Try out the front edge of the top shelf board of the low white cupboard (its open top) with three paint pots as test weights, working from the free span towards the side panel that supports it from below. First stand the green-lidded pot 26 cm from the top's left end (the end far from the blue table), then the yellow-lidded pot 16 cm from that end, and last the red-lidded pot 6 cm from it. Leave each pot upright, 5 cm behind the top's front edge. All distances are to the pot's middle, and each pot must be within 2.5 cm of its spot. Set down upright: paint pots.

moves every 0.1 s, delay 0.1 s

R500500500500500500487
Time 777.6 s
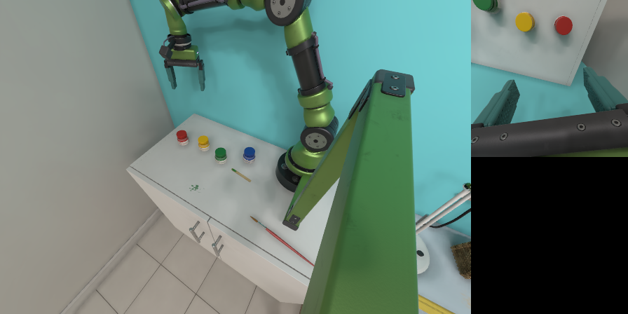C551 R458578396497600497400497507094e526512359

R502503497499501500500
R505507492498503501500
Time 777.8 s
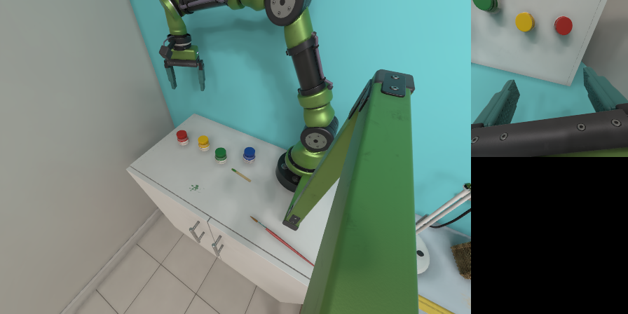C551 R458578396497600497400497507090e527512359

R509513485495507503500
R513519478493511504500
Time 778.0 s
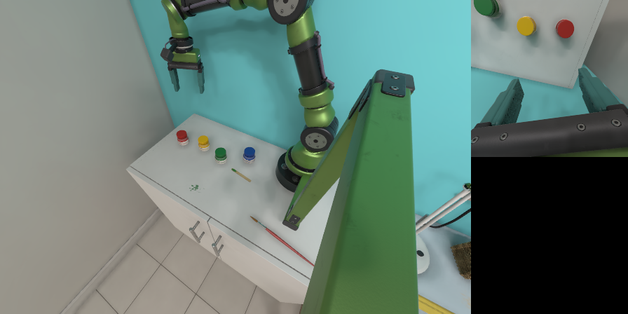C551 R459580394496600495401496510081e528511358

R516524473490514505500
R518526469487517506500
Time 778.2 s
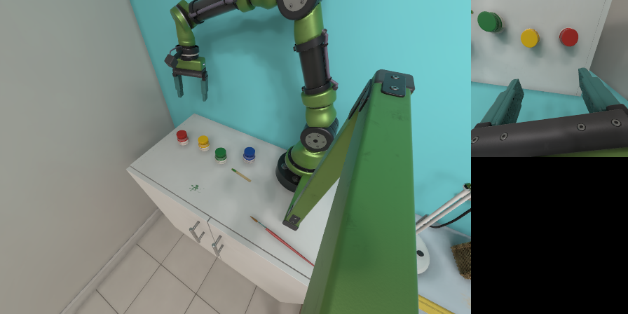C551 R463586387490599487403493523081e533508356

R518527468486520507500
R518527468485521507500
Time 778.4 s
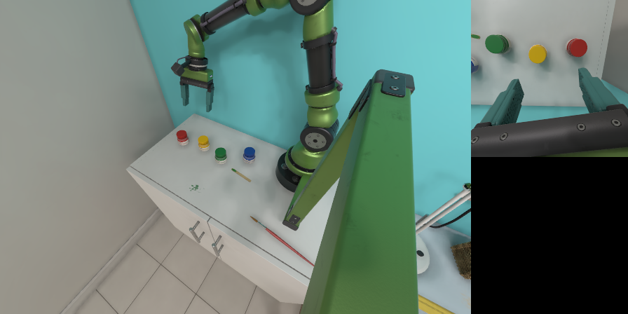C551 R467592380482596479408491538081e538506354

R518527468484521507500
R518526468485521508500
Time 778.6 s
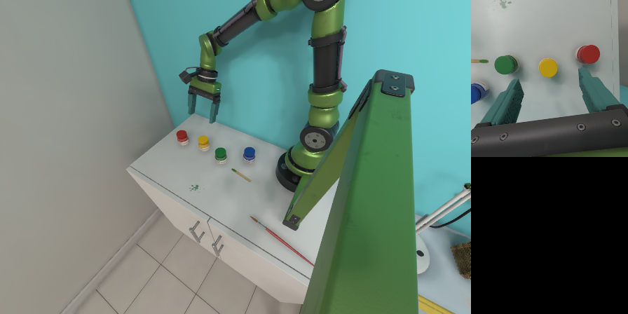C551 R471599373473592471416492554081e542505352

R518526469486521507500
R518527468486519507500
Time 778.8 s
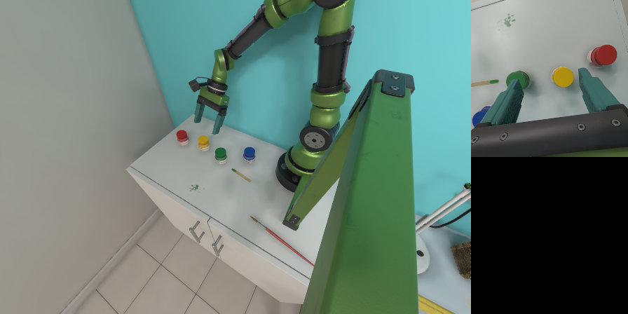C551 R476604366463587467426494567081e545504351

R516525471488515506500
R514520477491512504500
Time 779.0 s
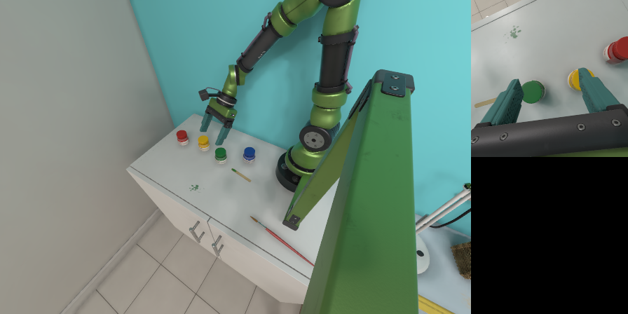C551 R479610359455582464435497576081e546504351

R511516483495507502500
R509512487498503501500
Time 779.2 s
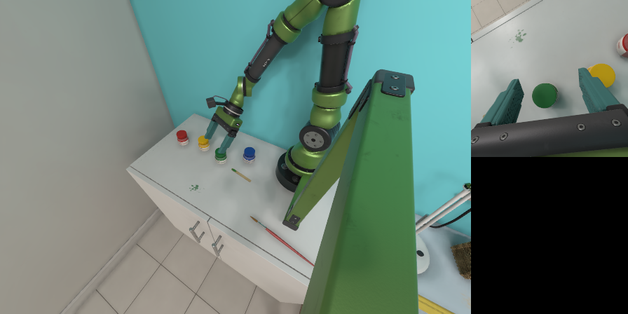C551 R482614355451579464440499580081e546504351

R505507492
R502503497
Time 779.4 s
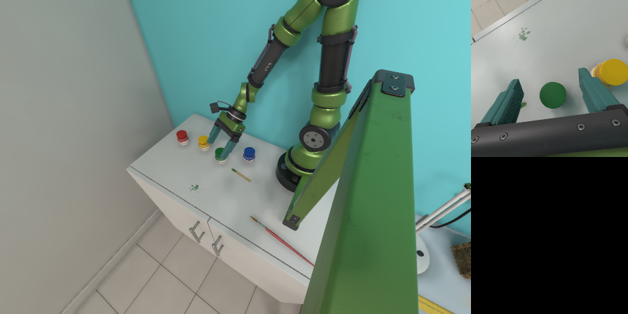C551 R483616353450579464441500581081e545504351

hold
hold
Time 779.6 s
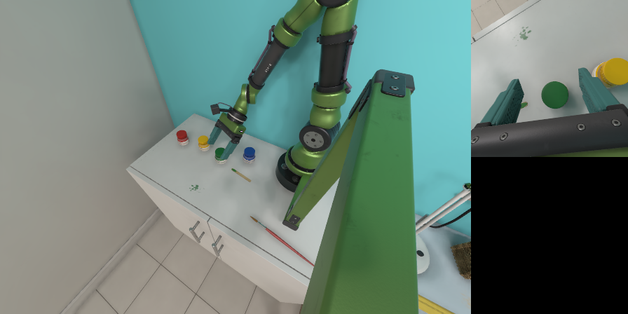C551 R483616353450579464441500580081e545504351

R500501500
R501510501
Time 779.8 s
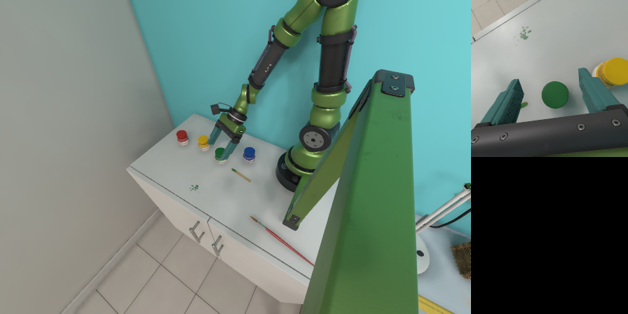C551 R483616353450579464441500580081e545504351

R501519502
R501523503
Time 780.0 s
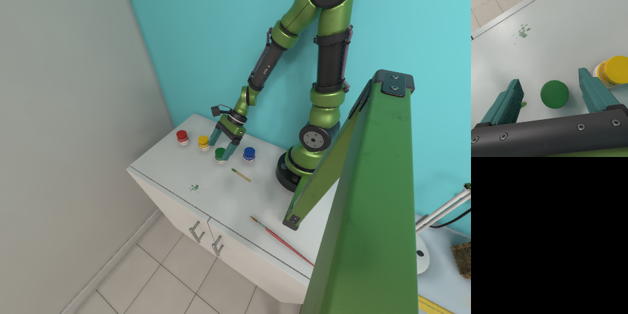C551 R484620354450579464441500580081e541505355

R502522503500500500485
R501517502
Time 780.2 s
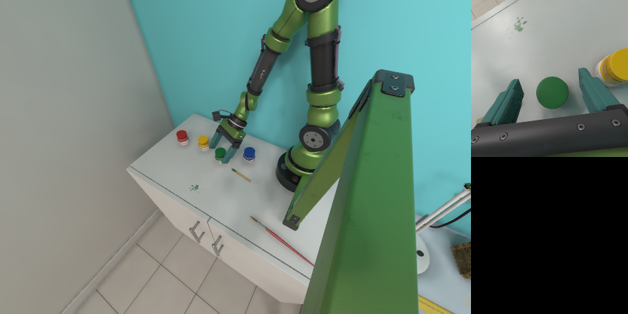C551 R484625354450579463441500580081e537508359

R501511501
R500506501
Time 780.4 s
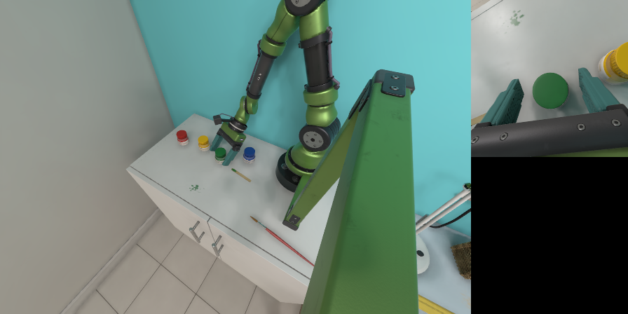C551 R484628354450579463440500580074e535509361

hold
R500500500
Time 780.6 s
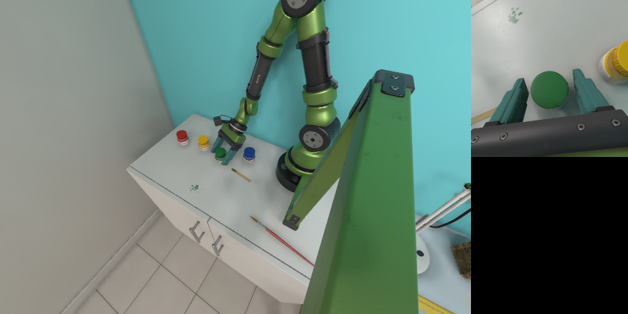C551 R484628355450579463441500580066e534510362

R500499500500500500460
R500500500500500500460
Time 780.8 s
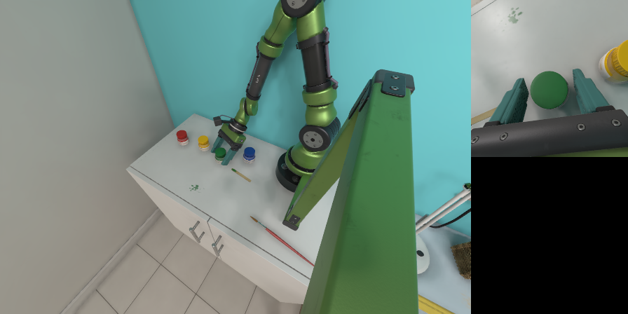C551 R484628355450579463441500580052e534509361

R500500500500500500460
R500500500500500500490
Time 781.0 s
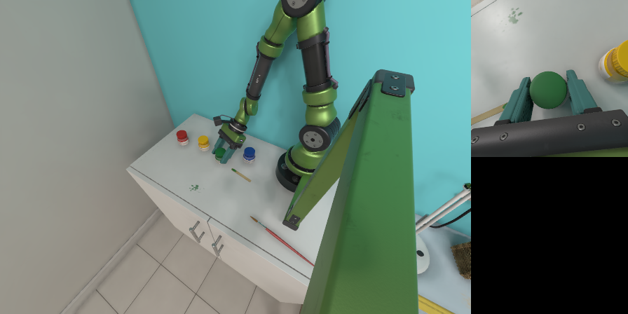C551 R484628355450579463441500580049e534509361

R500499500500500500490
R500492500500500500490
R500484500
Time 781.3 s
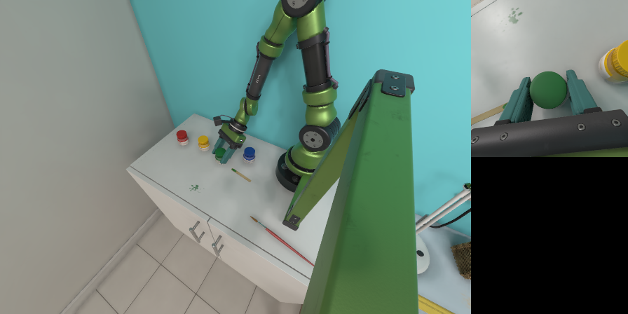C551 R484628355450579463440500580049e536509360

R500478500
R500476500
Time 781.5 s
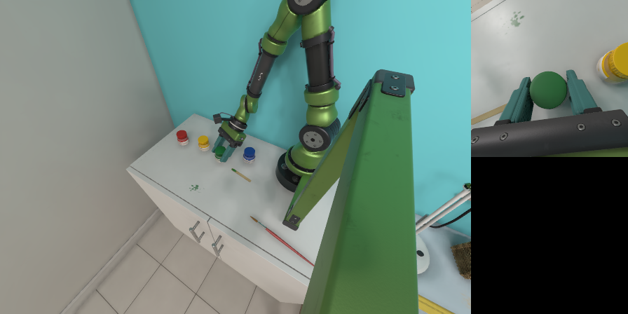C551 R484623355450579464441500580049e540506356

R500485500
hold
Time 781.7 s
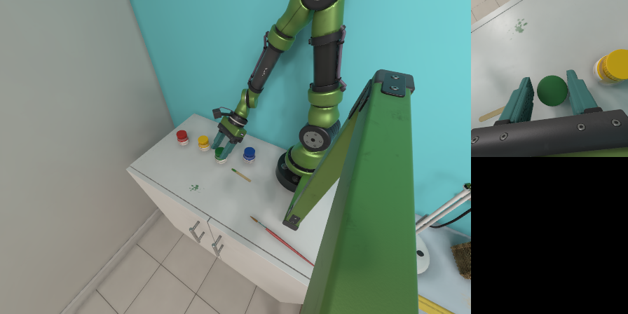C551 R484618355450579464441500580049e543505353

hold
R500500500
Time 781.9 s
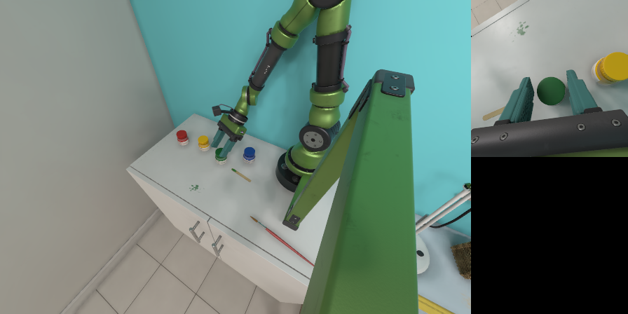C551 R484618355450579463440500580049e543505353

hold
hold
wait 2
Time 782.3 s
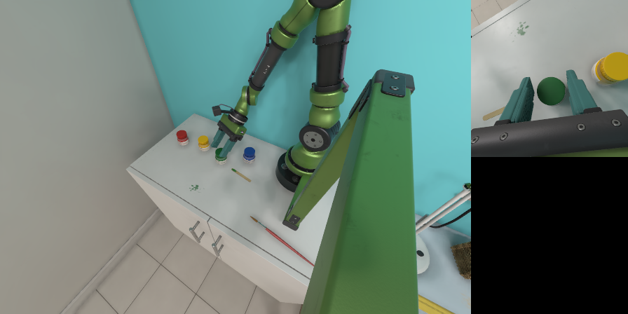C551 R484618355450579463441500580049e543505353

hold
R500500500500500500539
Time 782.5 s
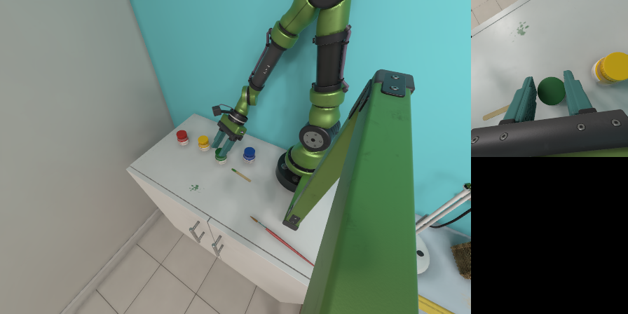C551 R484618355450579464441500580041e543505353

hold
hold
